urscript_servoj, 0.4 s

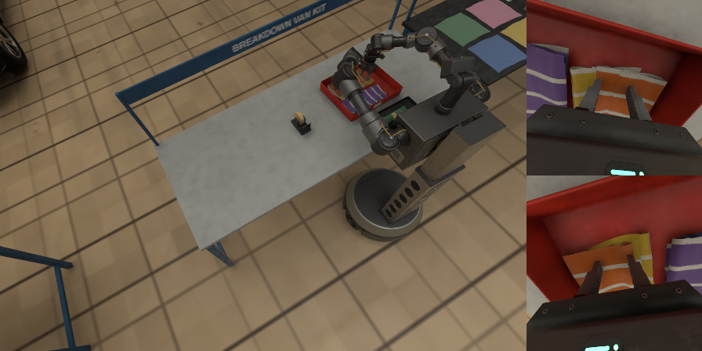R joints 104 4 -121 63 -68 24 56, 644 -117 26, 4 0 -100, -100 -8 -4, 44. L joints 104 1 -119 65 -68 23 69, 627 87 26, 3 0 -100, 100 6 3, 44. Torso joints 603. Base. Camera -349 995 1407, 44 -13 -89, -45 -89 -9
servoj([1.8164, 0.0660, -2.1103, 1.0973, -1.1829, 0.4217, 0.9778]) # right
rq_move(152) # right
servoj([1.8194, 0.0246, -2.0832, 1.1411, -1.1935, 0.3998, 1.1973]) # left
rq_move(152) # left
set_torso([0.603])
set_base([0.000, 0.000, 0.0000])

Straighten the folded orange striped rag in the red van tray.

servoj([1.8160, 0.0696, -2.1065, 1.1071, -1.1827, 0.4152, 0.9837]) # right
rq_move(159) # right
servoj([1.8304, 0.0248, -2.1037, 1.1593, -1.1709, 0.4101, 1.2167]) # left
rq_move(159) # left
set_base([0.000, 0.000, -0.0001])
